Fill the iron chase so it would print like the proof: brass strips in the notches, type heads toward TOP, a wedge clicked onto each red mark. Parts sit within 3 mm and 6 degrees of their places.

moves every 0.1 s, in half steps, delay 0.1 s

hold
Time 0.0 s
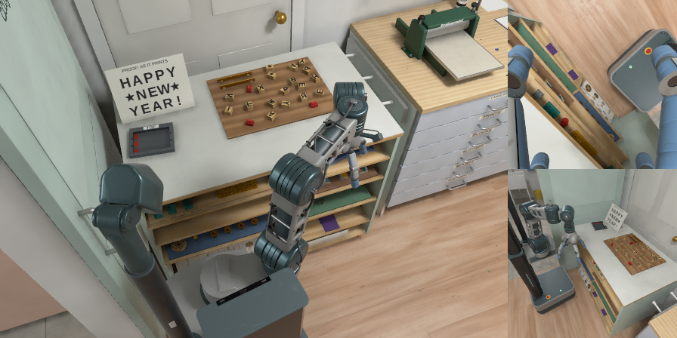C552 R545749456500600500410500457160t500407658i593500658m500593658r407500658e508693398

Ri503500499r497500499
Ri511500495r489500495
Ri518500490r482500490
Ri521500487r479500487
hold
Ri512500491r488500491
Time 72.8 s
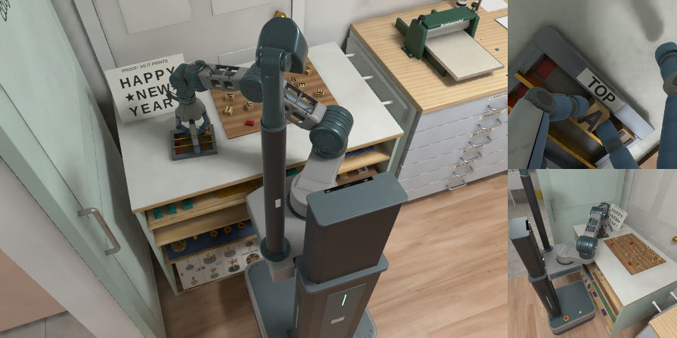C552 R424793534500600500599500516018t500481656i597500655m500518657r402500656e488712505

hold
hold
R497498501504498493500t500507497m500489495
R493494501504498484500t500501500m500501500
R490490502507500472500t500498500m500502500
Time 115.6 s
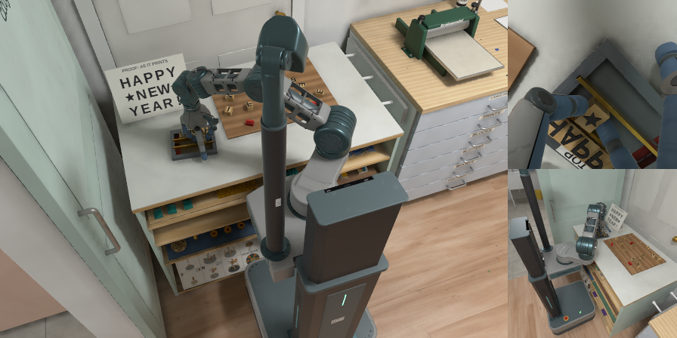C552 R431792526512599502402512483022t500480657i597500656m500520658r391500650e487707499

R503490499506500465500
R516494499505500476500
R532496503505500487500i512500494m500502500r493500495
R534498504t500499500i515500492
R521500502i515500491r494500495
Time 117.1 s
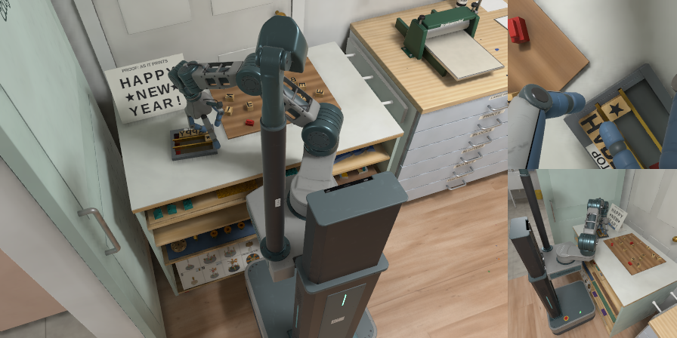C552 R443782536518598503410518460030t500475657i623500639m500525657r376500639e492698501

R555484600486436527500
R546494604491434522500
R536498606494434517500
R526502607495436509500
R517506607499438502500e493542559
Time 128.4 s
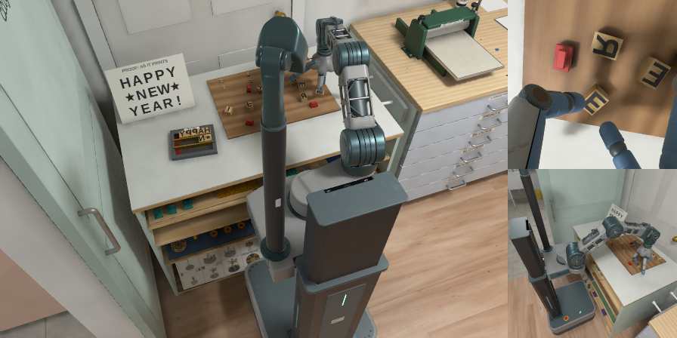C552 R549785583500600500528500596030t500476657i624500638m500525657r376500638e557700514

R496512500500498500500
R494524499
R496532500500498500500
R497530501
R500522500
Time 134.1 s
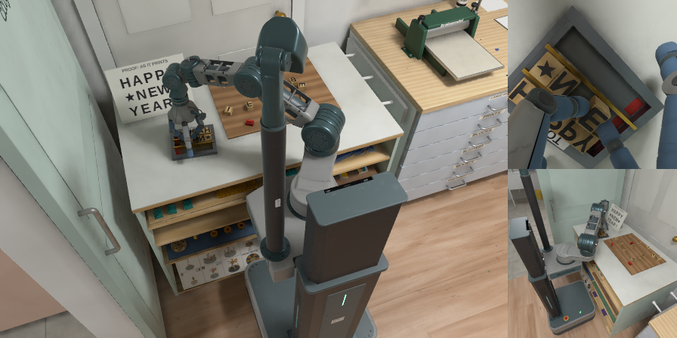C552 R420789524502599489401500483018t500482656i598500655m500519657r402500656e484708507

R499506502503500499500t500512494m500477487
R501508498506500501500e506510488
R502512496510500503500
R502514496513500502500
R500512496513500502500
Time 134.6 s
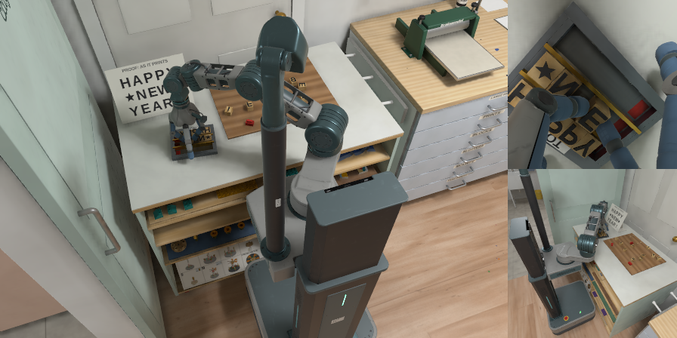C552 R420792524501600495401500483018t500482656i598500655m500519657r402500656e485710503

R499512497511500501500
R501506498506500501500
hold
R500500500
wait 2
R497498501502500492500t500506497m500488494
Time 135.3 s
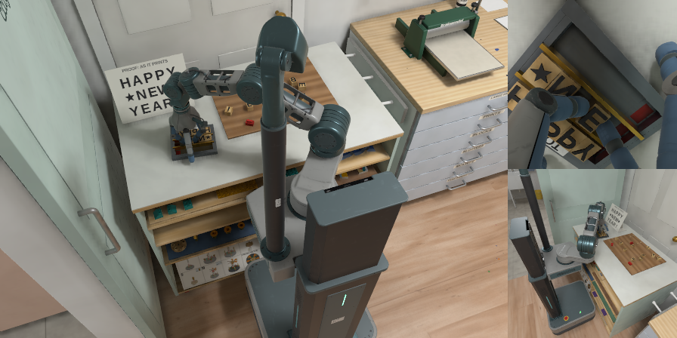C552 R420794524500600500401500483018t500482656i598500655m500519657r402500656e485710500

R496492500505500482500t500501500m500501500
R491488500506500471500t500498500m500502500
R493486501506500462500t500497500m500503500
R503492499506500465500
R516496495506500474500t500498500i502500499r498500499
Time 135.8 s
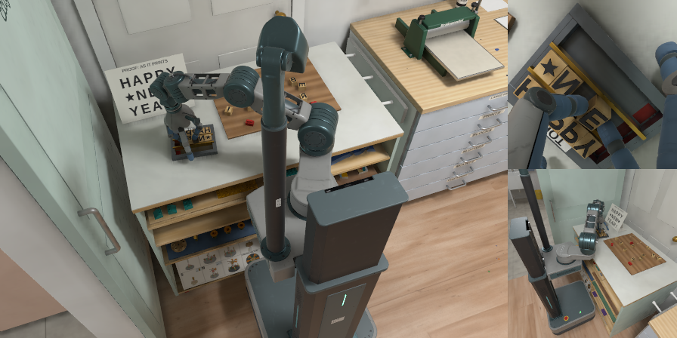C552 R419791524521598503404522484024t500479657i597500655m500522657r402500656e468710497

R531496500505500485500t500498500i511500494m500501500r489500494
R534498504t500498500i518500489m500501500r485500491
R523500503m500502500r484500490
R513500502i511500492r486500490
R504500500i507500495r489500492
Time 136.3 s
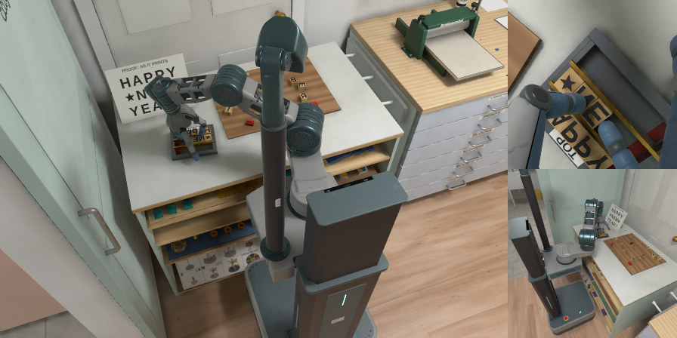C552 R426791525530595505406531484029t500476657i613500646m500524657r387500647e467706496

R502500501t500499501
R496490500i503500498
R491482500i503500498m500499500
R504476506498496504500i503500498
R527476518495492509500i503500498r499500499e555490512
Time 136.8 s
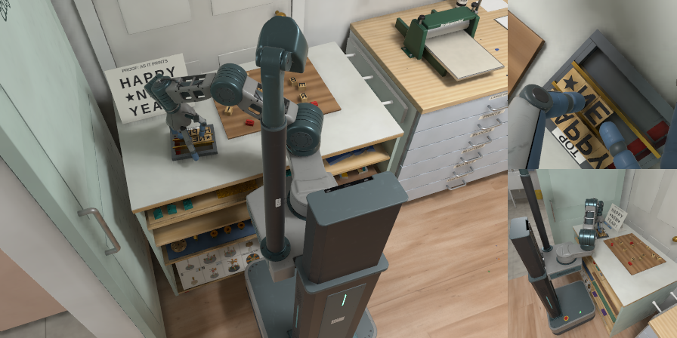C552 R425788525530595505406530484031t500475658i620500641m500525657r378500640e467704496

R564468541493486519500i502500498r498500498e607482527
R592464558490478524500i502500498e646474531
R611470568490472529500
R617484570490470529500
R618492573492470525500
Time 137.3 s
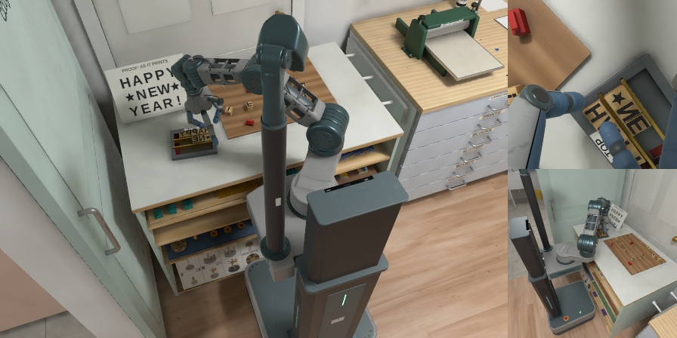C552 R445781538511599503407511465030t500475658i624500639m500525657r377500639e502697502

R617498575494470517500
R617500575495470509500e586492521
R617500575498470504500e571500520
R616502572500470500500e560504519
R612504570500472500500
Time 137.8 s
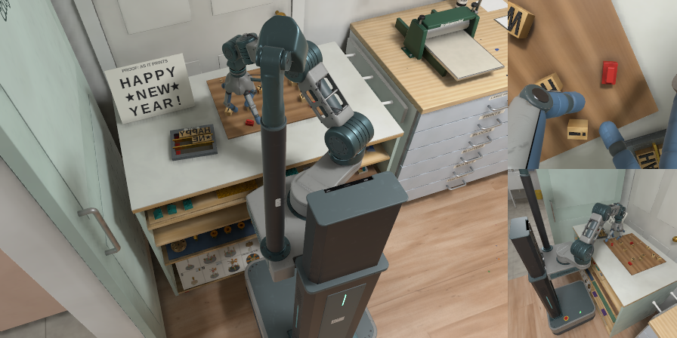C552 R475781557500600500420500440030t500475658i624500638m500525657r377500639e524695507

R596512562500476500500
R579518551501480498500
R553518536501486498500
R533514523501492498500
R515508510
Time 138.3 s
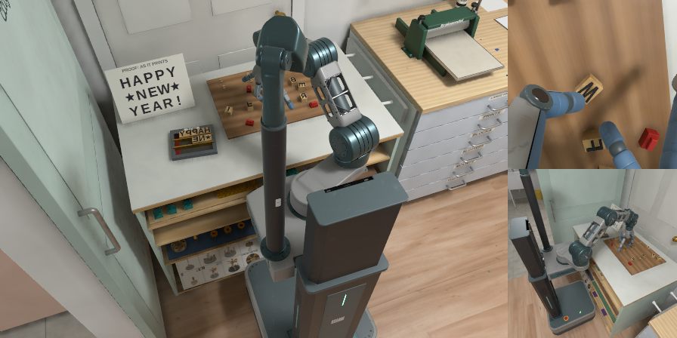C552 R496784571500600500432500426030t500475658i624500638m500525657r377500639e532697512

R505504503
hold
R500500500500500500500
hold
hold
R504512497
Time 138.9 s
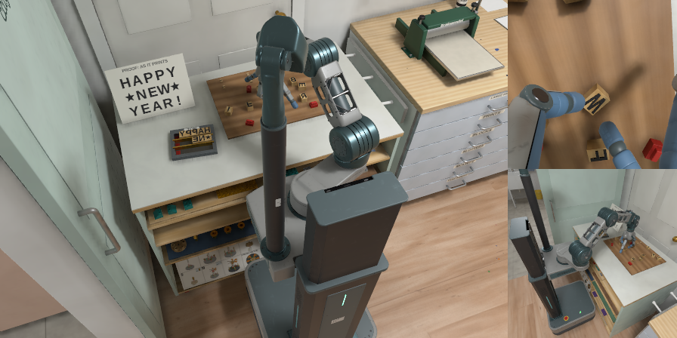C552 R498785572500600500433500426030t500475658i624500638m500525657r377500639e532697513

R507524495500498500500
R506530496
R503530499
R501524498
R500514500
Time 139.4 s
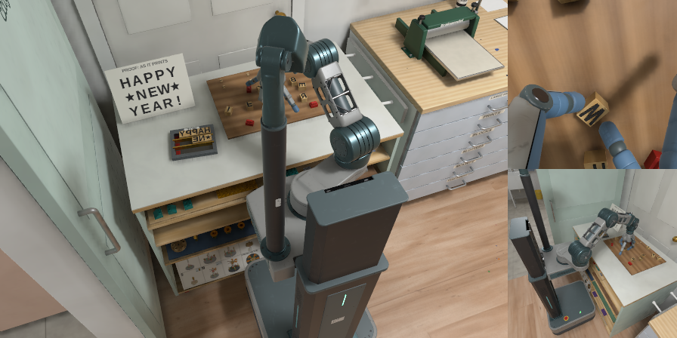C552 R499791571500600500434500425030t500475658i624500638m500525657r376500639e532699513

R500504500
hold
hold
Rt500506500m500495500
hold
Rt500506500m500495500
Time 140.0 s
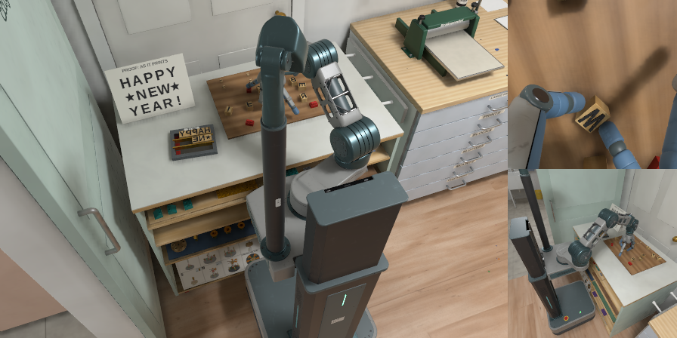C552 R499792571500600500434500425025t500478658i624500638m500522657r376500639e532699514

Rm500495500
Rt500506497i499500501m500492496
Rt500511494i496500503m500484491r504500503
Rt500515491i493500506m500477486r507500506
R500496500i493500506m500478487
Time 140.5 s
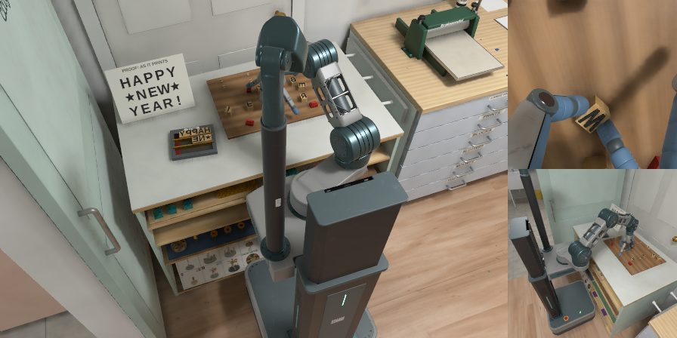C552 R499792571500600500434500425019t500482657i621500640m500520657r379500640e532699514

R500486500t500514493i493500505m500478488r507500505
R500466500i493500505r507500505
R496452498i493500505r507500505e508488484
R485460490500504500500i493500505r507500505
R469476482500508500500i493500505r507500505
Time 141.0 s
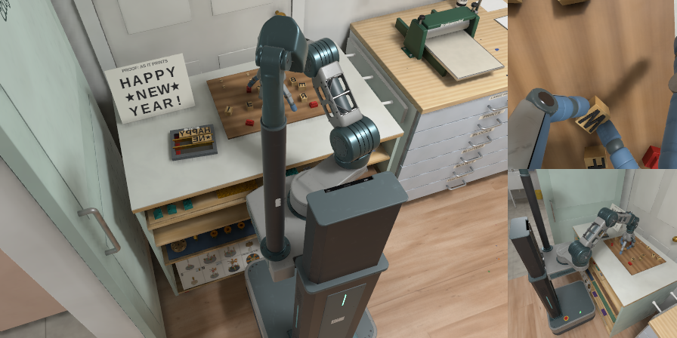C552 R498785571500600500433500426018t500482657i611500649m500519657r389500648e533697511

R437484466500514500500i493500504r507500504
R409482449500520500500
R394486440500524500500
R388494437498524499500i497500502r505500502
R387498436498526499500i496500502r505500502e442506486
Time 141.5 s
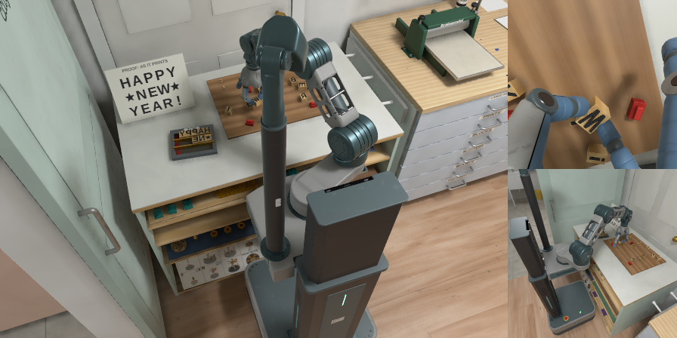C552 R478781559500600500422500438018t500482657i603500653m500519657r397500653e522694507

R385498435499526502500r505500502e440510485
R386500433499526502500i499500500m500478488e437516486
R385500435500526500500i499500500
R385500435500526500500i498500501
R387500436499526502500
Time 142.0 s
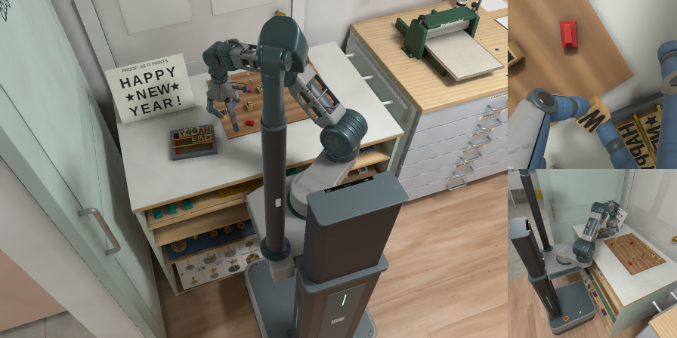C552 R447781542501600500409501458018t500482657i599500655m500519657r402500655e504698504

R388502437499524502500
R392506439500524500500
R404516447500522500500e429532489
R423524457502518501500
R452524471501512503500
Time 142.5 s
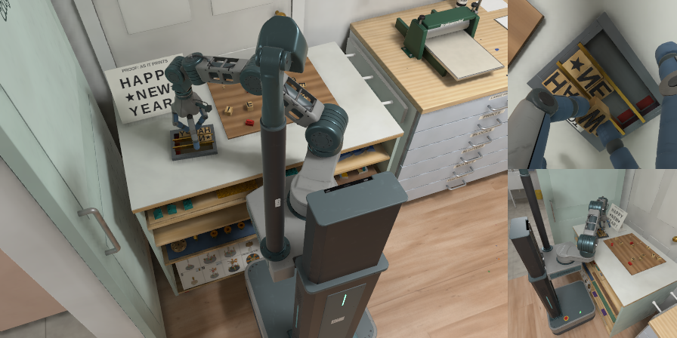C552 R420783526501600500402501479018t500482657i598500656m500519657r402500655e484705501

R469518482499506502500
R486510493
hold
hold
hold
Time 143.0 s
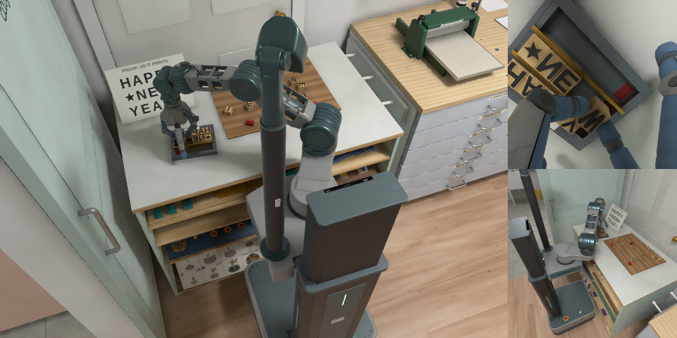C552 R414786523500600500401500483018t500482657i598500656m500519657r402500655e481706501

hold
R500508500491500500500
R502514501483500498500
R503518504484500496500
R501514503487500498500
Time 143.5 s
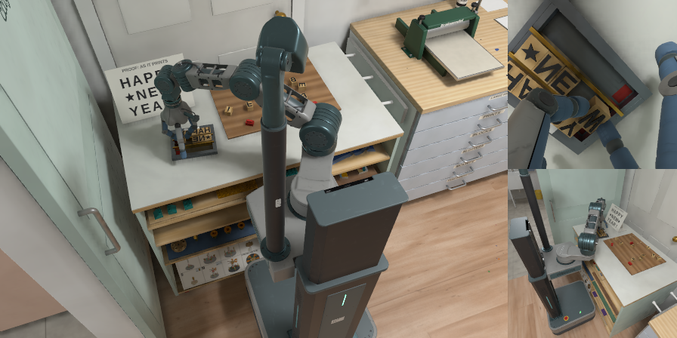C552 R414788523501600493401500483018t500482657i598500656m500519657r402500655e479708505

R501508503
R501506507
R501508503502500501500
R501510498506500501500
R500512496511500501500
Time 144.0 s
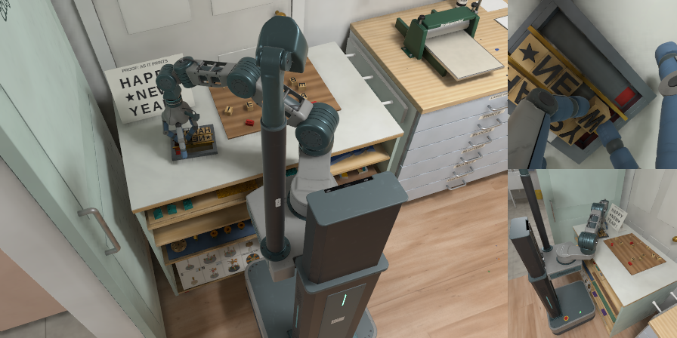C552 R414791523501599490401500483018t500482657i598500656m500519657r402500655e479709506

R500512496513500502500
R500512496513500502500
R502510496511500501500e506508479
R501506498506500501500
hold
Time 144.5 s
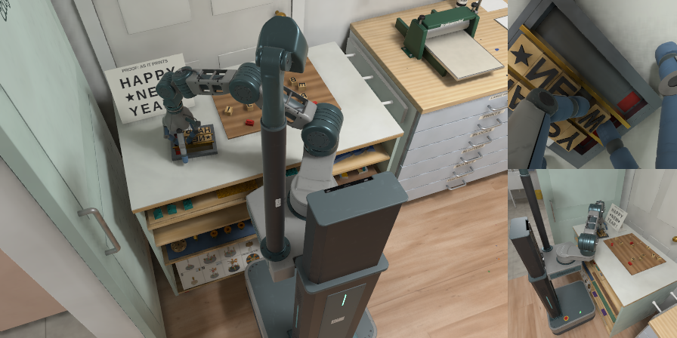C552 R414794523500600499401500483018t500482657i598500656m500519657r402500655e480711501

hold
hold
R497498501502500492500t500507497m500488494
R496492500504500484500t500499500m500499500
R491488500506500471500t500498500m500502500
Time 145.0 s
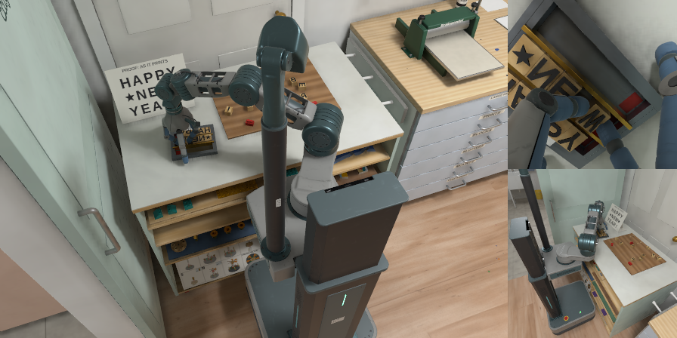C552 R414793523505600501402506483020t500481657i598500656m500520657r402500655e477711500

R491486500507500463500t500496500m500504500
R499490497506500465500
R515494496506500474500i502500499r498500499
R531496500505500485500t500498500i514500492r488500493
R534498504504500493500i520500488r485500492
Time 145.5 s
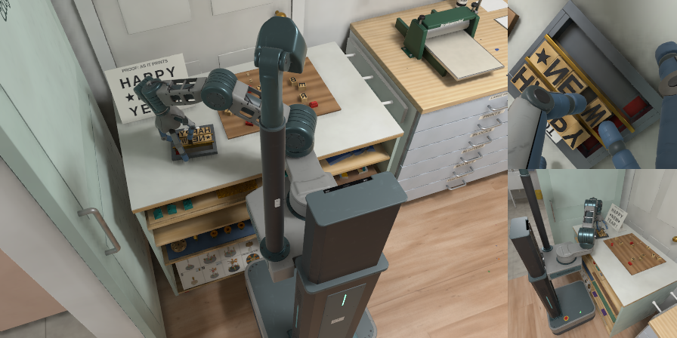C552 R416791523529596505406529484028t500477657i601500654m500524657r399500654e459708495

R525500504i519500487r481500488
R515500501t500499500i512500491m500501500r488500492
Ri508500493r490500492
Rr493500495
R497492501
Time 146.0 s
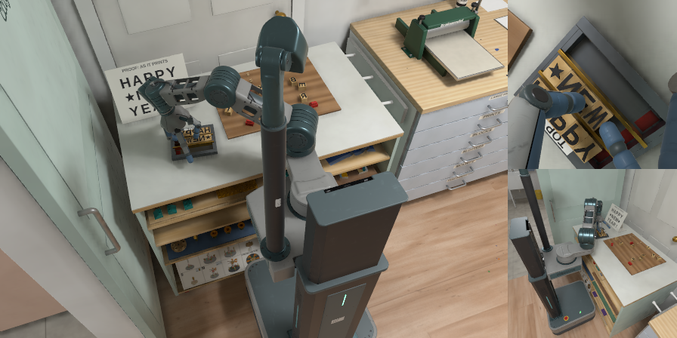C552 R420790523530595506406531484031t500476657i622500640m500525657r379500641e461707495

R491484500m500499500
R498476508500504504500
R517474524502512510500i501500499
R545468557502522519500r499500499e584498538
R566464583503532526500i501500499e619508549
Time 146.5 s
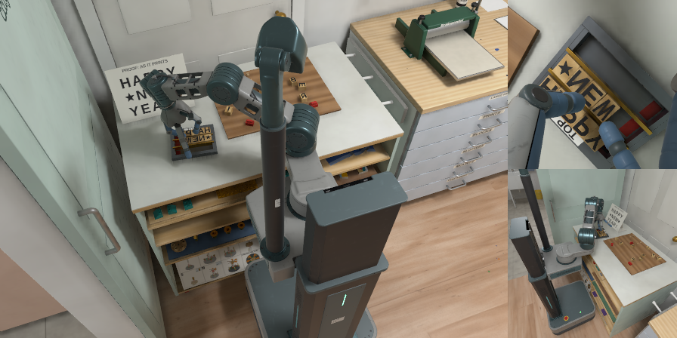C552 R423785529524597504403524492030t500476657i623500639m500525657r377500639e469704498

R582470600501540530500i501500499
R588482605500544531500
R588494610498546526500
R588498610499546520500
R587500611499546511500
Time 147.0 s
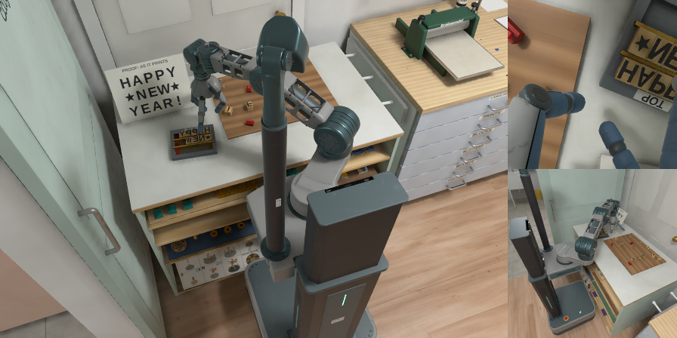C552 R444780556502600501405502531030t500476657i624500638m500524657r376500638e500711512

R587500611500546504500e548518556
R585500610499546502500
R584502608500546500500
R584500608500546500500
R584500608500546500500
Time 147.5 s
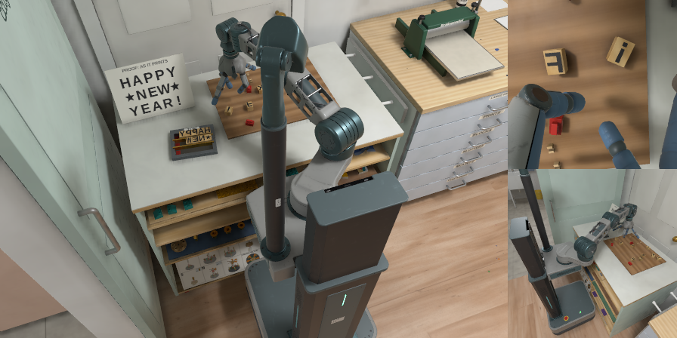C552 R467780585500600500426500567030t500476657i624500638m500524657r376500638e510715528

R585500610504546502500
R584500608508546502500e512528551
R584502605512544504500e515530546
R580506603517544506500e521526538
R572512592521538506500e525524526
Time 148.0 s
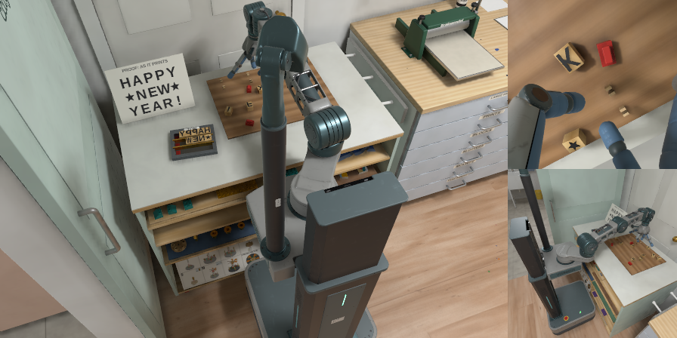C552 R489781614498600507460493591030t500476657i624500638m500524657r376500638e515723542

R560518575521532506500e526526515
R543522553517522506500
R527522536512514504500
R512510520508506502500
hold
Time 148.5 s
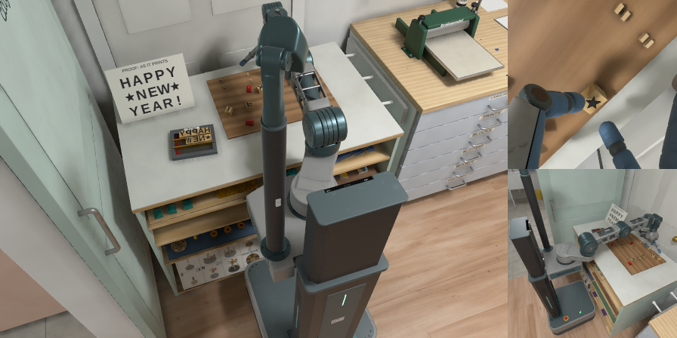C552 R499785627496598519478480596030t500476657i624500638m500524657r376500638e520728545

hold
R498500499500500500500
hold
R500500500
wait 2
R496512500
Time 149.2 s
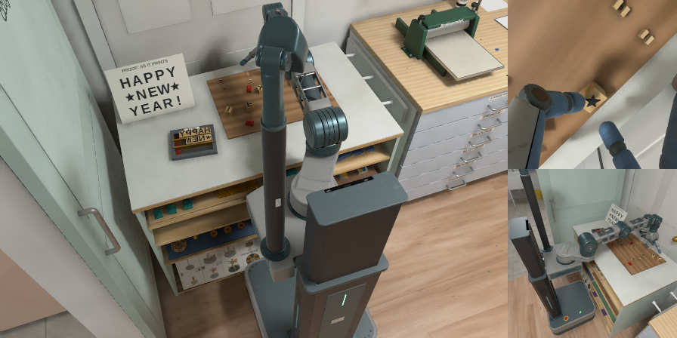C552 R500785627496598520478480595030t500476657i624500638m500524657r376500638e520728544

R492524498497500501500
R494530499496500500500
R498530499496500498500
R500522500498500499500
R500514500
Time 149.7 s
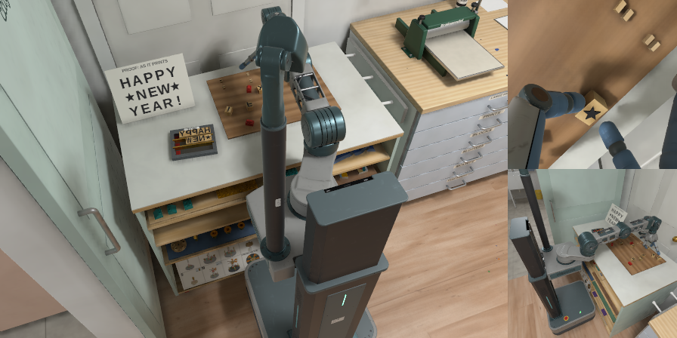C552 R498792627496598518478482596030t500476657i624500638m500524657r376500638e519731545

R500506500
hold
hold
hold
Rt500504500m500495500
hold
